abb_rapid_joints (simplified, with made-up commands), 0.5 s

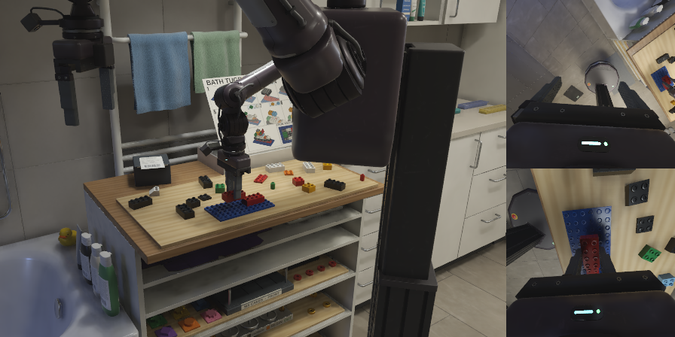R joints 67 72 -97 117 -67 -19 85, 347 -303 68, 0 0 -100, 72 -69 0, 30. L joints 150 32 -134 102 -75 45 146, 470 209 424, 0 0 -100, 0 -100 0, 110. Torso joints 844. Base. Camera 29 937 618, 19 -92 -35, -98 -21 1
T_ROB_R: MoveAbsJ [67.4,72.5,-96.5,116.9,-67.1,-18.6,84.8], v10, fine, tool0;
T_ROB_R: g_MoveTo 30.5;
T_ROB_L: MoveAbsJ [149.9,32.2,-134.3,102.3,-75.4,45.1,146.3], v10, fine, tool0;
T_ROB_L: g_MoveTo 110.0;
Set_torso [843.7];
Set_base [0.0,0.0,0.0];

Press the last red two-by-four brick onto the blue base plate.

T_ROB_R: MoveAbsJ [65.3,71.9,-97.4,115.5,-64.3,-20.2,82.8], v40, fine, tool0;
T_ROB_R: g_MoveTo 0.0;
T_ROB_L: MoveAbsJ [149.8,32.1,-134.3,102.2,-75.4,45.2,146.3], v10, fine, tool0;
